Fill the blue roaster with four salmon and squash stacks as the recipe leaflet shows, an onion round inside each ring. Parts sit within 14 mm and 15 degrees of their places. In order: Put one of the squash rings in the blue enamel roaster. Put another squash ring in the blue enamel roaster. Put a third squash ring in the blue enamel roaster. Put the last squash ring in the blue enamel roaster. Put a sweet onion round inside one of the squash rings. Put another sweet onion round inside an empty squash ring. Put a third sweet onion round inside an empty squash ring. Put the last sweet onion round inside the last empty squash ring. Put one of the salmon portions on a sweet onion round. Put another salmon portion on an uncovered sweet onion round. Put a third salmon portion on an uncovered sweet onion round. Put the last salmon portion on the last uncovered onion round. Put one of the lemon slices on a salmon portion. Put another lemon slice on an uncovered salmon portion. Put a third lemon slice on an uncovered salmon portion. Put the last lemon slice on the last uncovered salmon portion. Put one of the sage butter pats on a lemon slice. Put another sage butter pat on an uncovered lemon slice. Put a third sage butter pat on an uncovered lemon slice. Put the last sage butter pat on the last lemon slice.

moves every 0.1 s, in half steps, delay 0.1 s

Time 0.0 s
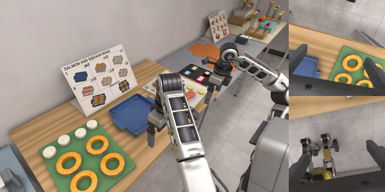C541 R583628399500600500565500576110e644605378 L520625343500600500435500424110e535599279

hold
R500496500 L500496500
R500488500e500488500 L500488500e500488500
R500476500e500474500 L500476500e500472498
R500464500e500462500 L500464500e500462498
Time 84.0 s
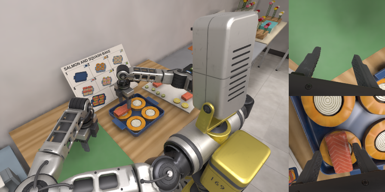C541 R481671431500600500571500429060e551627431 L450661357500600500518500598062e446606285

R567492583
R567498585
R567500585
R567500583500498498500
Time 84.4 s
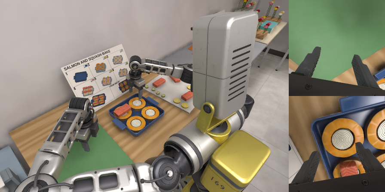C541 R495669449500600500571500429071e565626442 L450661357500600500518500598062e447606285

R567500585
R567500585
R567500585500500500500
R565498585
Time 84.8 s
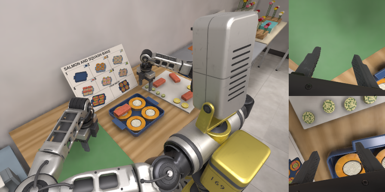C541 R510669468500600500572500430071e577626448 L450661357500600500518500598062e447606285

R565500583
R567502583
R562508580
R555512573
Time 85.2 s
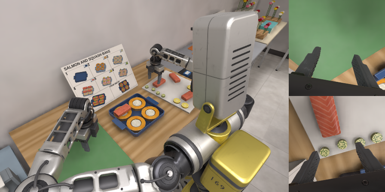C541 R525669486500600500572500430071e586625450 L450661357500600500518500598062e447606285

R542516554
R527520534
R513518516
hold
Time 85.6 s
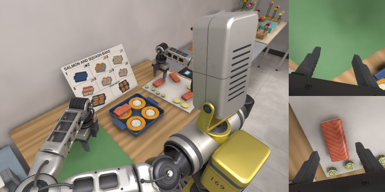C541 R533673497500600500572500430071e588625451 L450661357500600500518500598062e447606285

R500502500
hold
hold
R502512502500498500500
R505528505
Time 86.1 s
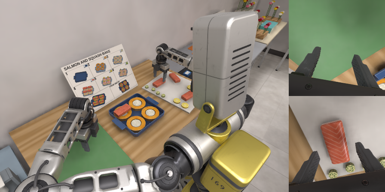C541 R533674497500600500572500430071e588625451 L450661357500600500518500598062e447606285

R505538505
R502538502
R500530500
R500518500
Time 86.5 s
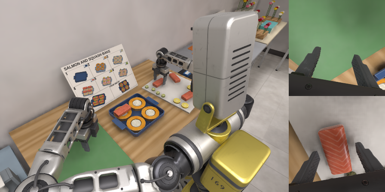C541 R534682498500600500572500431071e588629451 L450661357500600500518500598062e447606285

R500508500
R500504498
hold
R500500500500500500467
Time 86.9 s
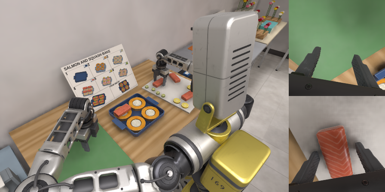C541 R534684498500600500572500431071e588630451 L450661357500600500518500598062e447606285

hold
hold
hold
hold
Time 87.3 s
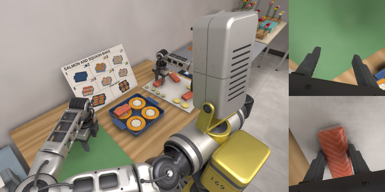C541 R534684498500600500572500431043e588630451 L450661357500600500518500598062e447606285

R500488500
R500470500500500500494
R493450491
R482434474
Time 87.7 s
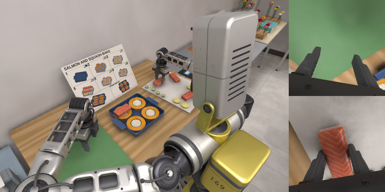C541 R534679498500600500572500431043e589628451 L450661357500600500518500598062e447606285

R467440454
R454458436
R446478423
R441488418
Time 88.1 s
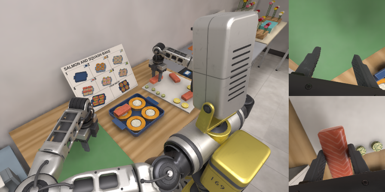C541 R526668486500600501572500431043e588624451 L450661357500600500518500598062e447606285

R441496418498502500500
R442500420
R442500420e464514487
R443500417
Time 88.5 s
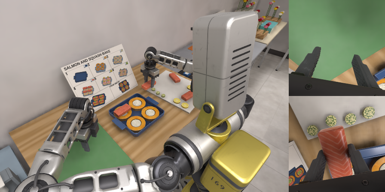C541 R513667468500600500571500430043e582625449 L450661357500600500518500598062e447606285

R443504417
R442510420
R449522431
R462538445
